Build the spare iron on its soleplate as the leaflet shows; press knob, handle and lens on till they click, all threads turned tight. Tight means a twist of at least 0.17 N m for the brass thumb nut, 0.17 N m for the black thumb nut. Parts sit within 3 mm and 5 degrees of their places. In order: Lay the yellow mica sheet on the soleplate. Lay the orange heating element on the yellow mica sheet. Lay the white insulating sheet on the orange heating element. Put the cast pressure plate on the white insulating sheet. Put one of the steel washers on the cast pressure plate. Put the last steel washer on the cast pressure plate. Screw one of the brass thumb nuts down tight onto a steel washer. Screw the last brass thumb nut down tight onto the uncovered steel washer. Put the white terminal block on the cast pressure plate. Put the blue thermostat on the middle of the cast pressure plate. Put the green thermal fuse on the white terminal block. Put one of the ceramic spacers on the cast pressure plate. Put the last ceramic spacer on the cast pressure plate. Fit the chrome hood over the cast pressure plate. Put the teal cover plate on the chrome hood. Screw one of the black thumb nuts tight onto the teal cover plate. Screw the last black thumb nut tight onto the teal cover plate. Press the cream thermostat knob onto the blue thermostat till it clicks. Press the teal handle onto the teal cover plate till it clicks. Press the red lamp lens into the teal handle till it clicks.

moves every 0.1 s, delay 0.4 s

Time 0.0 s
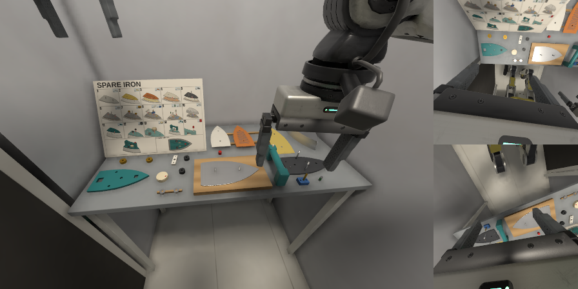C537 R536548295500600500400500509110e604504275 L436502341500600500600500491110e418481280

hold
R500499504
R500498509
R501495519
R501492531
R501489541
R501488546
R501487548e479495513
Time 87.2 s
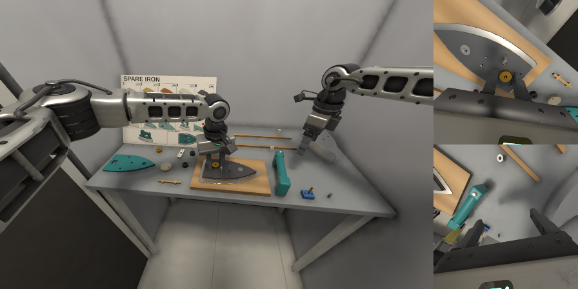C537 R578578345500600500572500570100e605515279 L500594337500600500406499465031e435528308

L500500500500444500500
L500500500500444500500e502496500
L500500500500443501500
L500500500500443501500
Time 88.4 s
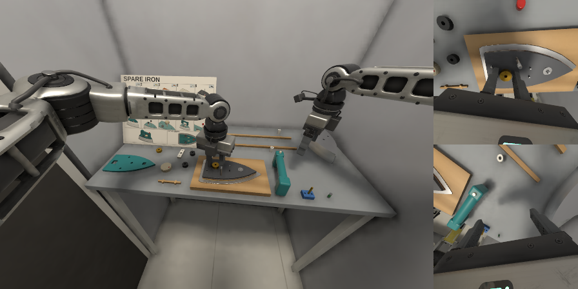C537 R578578345500600500572500570100e605515279 L500594337499600500596500472031e436524308

L500499500500444500500
L500500500500444501500
L500500500500444501500e503493499
L500500500501447500500
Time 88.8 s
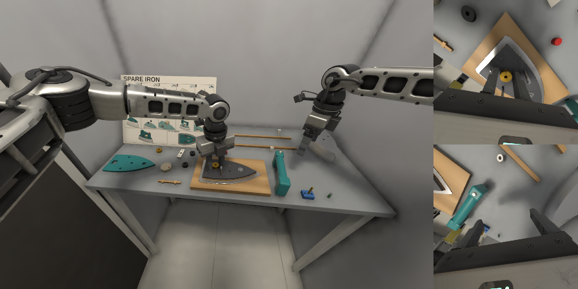C537 R578578345500600500572500570100e605515279 L500594337500600500585500553031e437522308

L500500500501466500500
hold
hold
hold
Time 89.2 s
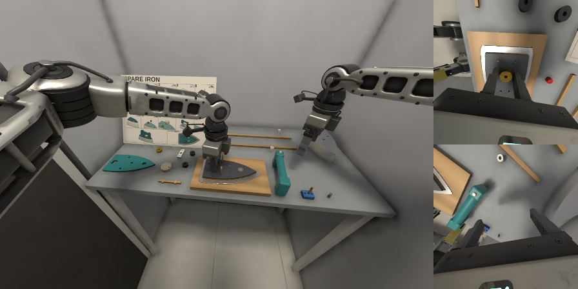C537 R578578345500600500572500570100e605515279 L500594337499600499519501598031e438520307

L500500500500523500488
L500500500500546500500e498503500
L500500500499556500500
L500500500499557500500
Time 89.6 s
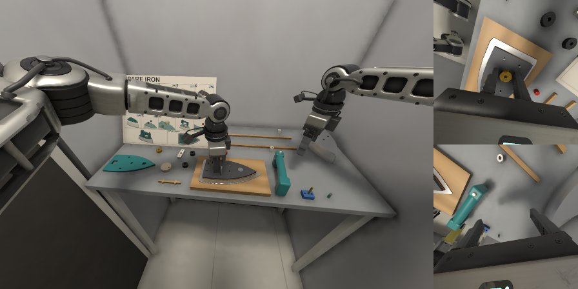C537 R578578345500600500572500570100e605515279 L500594337499600500489500599031e438519307

L500500500499556499500e498506501
L500500500500556499500
L500500500500557500500
L500500500500557500500e499502500
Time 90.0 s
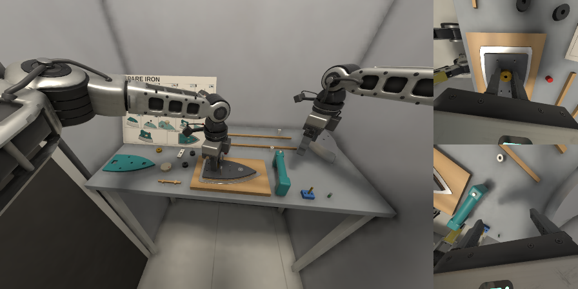C537 R578578345500600500572500570100e605515279 L500594337499600500541500591023e438520308

L500500500499556500500
L500500500499556500500
L500500500500557500500
L500500500500557500500e499502500
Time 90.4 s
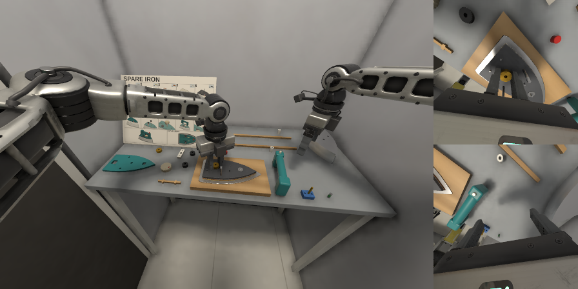C537 R578578345500600500572500570100e605515279 L500594337500600500595500531023e437523308

L500500500500556500500
L500500500500556500500
L500499500499557500500e500501500
L500499500499557500500
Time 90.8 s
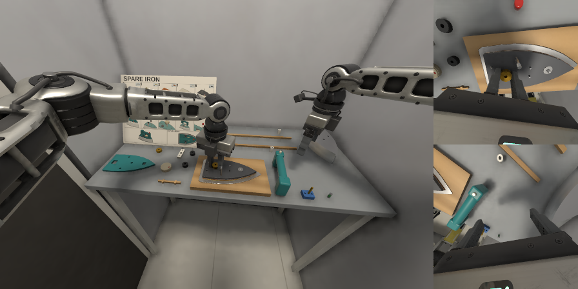C537 R578578345500600500572500570100e605515279 L500594337499600500587501450023e436525308

L500499500499556500500
L500499500500556499500
L500499500500556499500e498502500
L500499500500557500500
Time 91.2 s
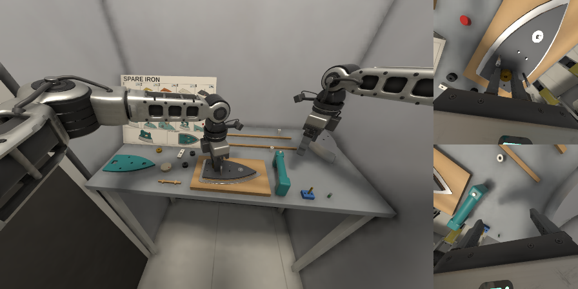C537 R578578345500600500572500570100e605515279 L500594337499600500521500402023e436526308

L500499500500557500500e500501500
L500499500499556500500
L500499500499556500500e500502500
L500499500500557500500
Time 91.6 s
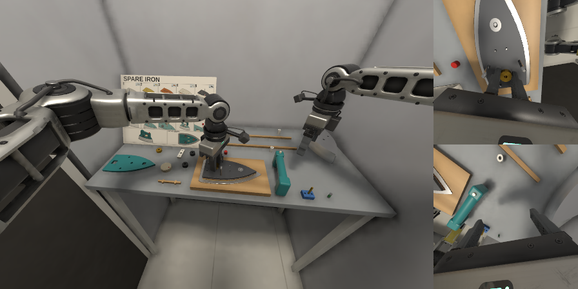C537 R578578345500600500572500570100e605515279 L500594337500600500442500418023e435528308

L500499500500557499500e499500500
L500499500500556499500
L500499500500556500500
L500499500500553500500e500501500
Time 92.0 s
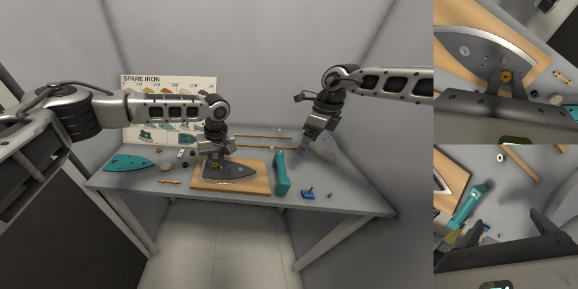C537 R578578345500600500572500570100e605515279 L500594337499600500401499488023e435529308

L500499500500534500500
hold
L500499500500502500500
hold
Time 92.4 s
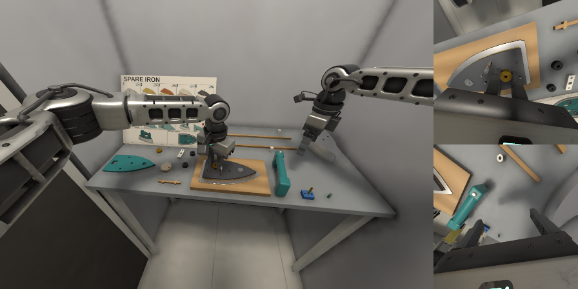C537 R578578345500600500572500570100e605515279 L500594337500600500424500565023e435530308

hold
hold
hold
hold
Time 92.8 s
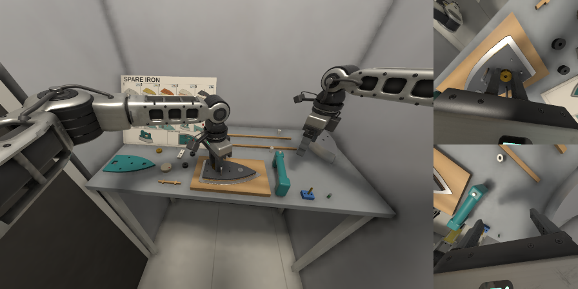C537 R578578345500600500572500570100e605515279 L500594337499600500447500585023e435530308

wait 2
L500498500500477500510
L500498500500454500509e501496500
L499500500500444500500
L500501500500444500500
L500501500500444500500e501497500
L500500500500443501500
L500499500500443501500
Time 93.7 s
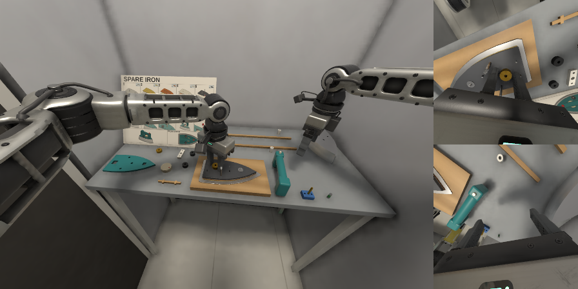C537 R578578345500600500572500570100e605515279 L500594337500600500417500555032e435529308

L500500500500444500500
L500501500501444500500e501495500
L500500500500443501500
L500499500500443500500
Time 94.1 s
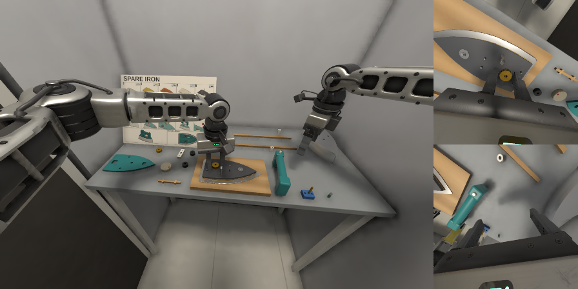C537 R578578345500600500572500570100e605515279 L500593337499600500403499475032e435528308

L500500499500444500500
L500500500500444500500e501497500
L500500500500444501500
L500500500500444501500e500495499
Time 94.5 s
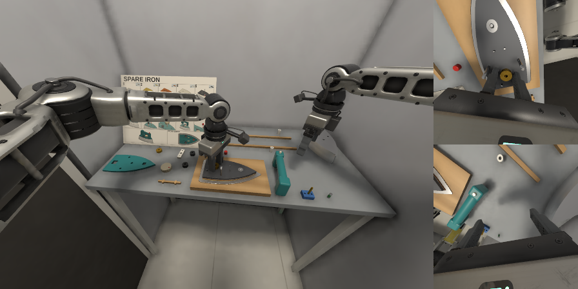C537 R578578345500600500572500570100e605515279 L500594337499600500454499411032e436527308

L500500500501443500500
L500500500501443500500e501496500
L500500500500444500500
L500500500500444500500e502496500
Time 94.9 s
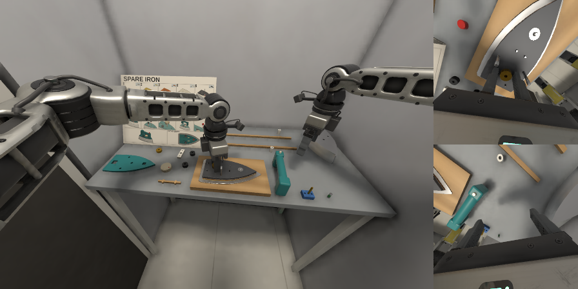C537 R578578345500600500572500570100e605515279 L500594337499600500534500406032e436526308

L500500500500444500500
L500500500500444500500e501493499
L500500500500443500500
L500499500500443500500
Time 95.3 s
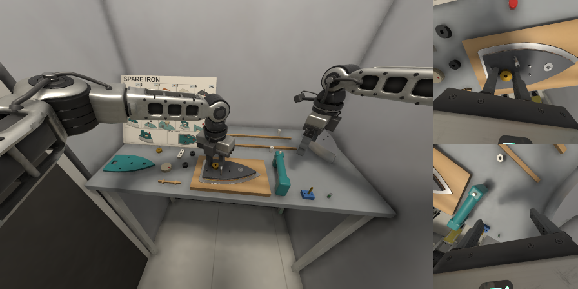C537 R578578345500600500572500570100e605515279 L500594337500600500593500462032e436525308

L500500500500444501500e502494499
L500500500500444501500
L501500500501444500500
L500500500501443500500e501494499
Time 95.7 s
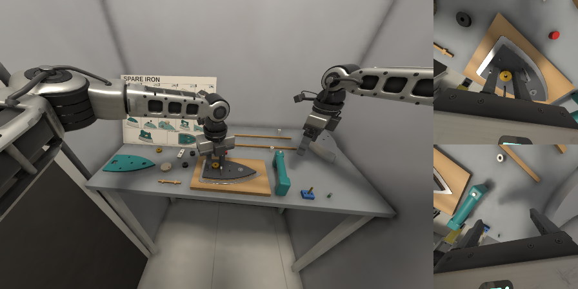C537 R578578345500600500572500570100e605515279 L500594337500600500590500543032e437522308

L499500500500447500500
L500500500500467500500
L500500500500488500500
hold
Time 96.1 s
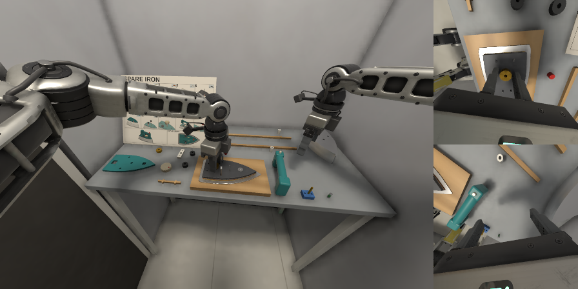C537 R578578345500600500572500570100e605515279 L500594337500600500529500596032e438520308

hold
hold
hold
L500501500
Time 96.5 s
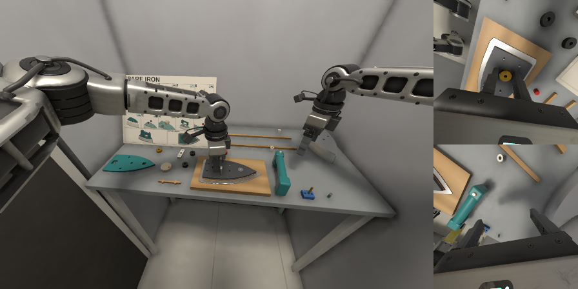C537 R578578345500600500572500570100e605515279 L500594337500600500489500599032e438519307

hold
L500501500
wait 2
L500500500500523500487
L500500500500546500500e498503500
L500500500500555500500
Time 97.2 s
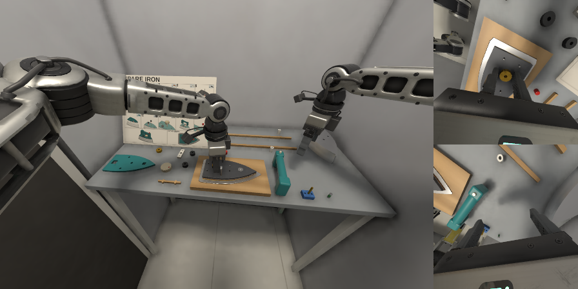C537 R578578345500600500572500570100e605515279 L500594337500600500489500599032e438519307

L500500500500556500500
L500500500499556500500e499506501
L500500500499556500500
L500500500499557500500e499503500
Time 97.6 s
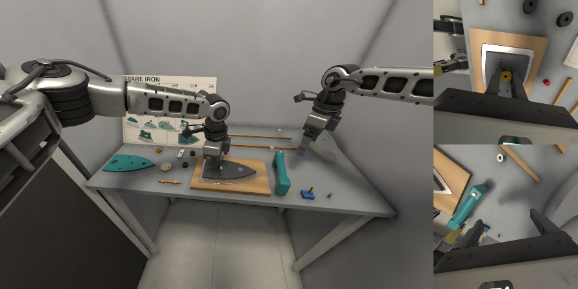C537 R578578345500600500572500570100e605515279 L500594337500600500532500595022e438520307

L500500500499557500500
L500500500500556500500
L500500500500556499500e497503500
L500500500499557500500
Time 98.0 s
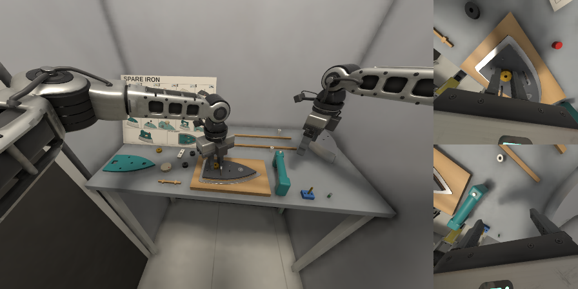C537 R578578345500600500572500570100e605515279 L500594337499600500591500541022e437523308

L500500500499557500500
L500500500500556500500e499502500
L500500500500556500500
L500500500500556500500
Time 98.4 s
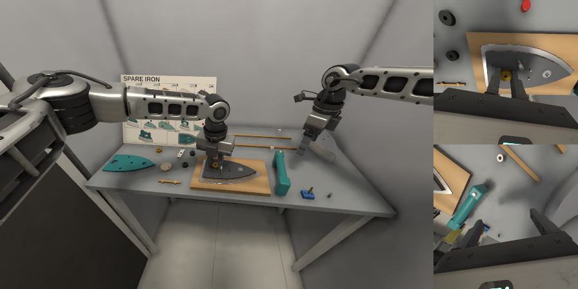C537 R578578345500600500572500570100e605515279 L500594337500600500592500460022e436524308

L500500500499556499500e498504500
L500500500499557500500
L500500500500557500500
L500500500500556500500e500500500
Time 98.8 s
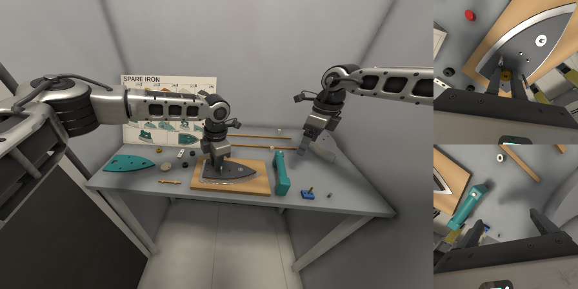C537 R578578345500600500572500570100e605515279 L500594337499600500532500405022e436526308

L500500500499556500500
L500500500499557500500
L500500500499557500500
L500499500500556499500e499500500
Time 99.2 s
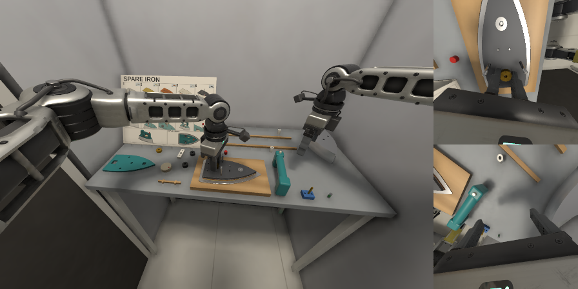C537 R578578345500600500572500570100e605515279 L500594337499600500451500413022e436528308

L500499500500556499500
L500499500500556500500
L500499500499556500500
L500499500499557500500e501499500
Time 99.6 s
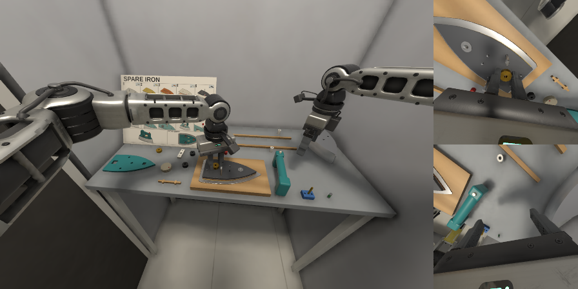C537 R578578345500600500572500570100e605515279 L500594337499600500403499478022e436529308

L500499500500553500500
L500499500500533500500
L500499500500512500500
hold
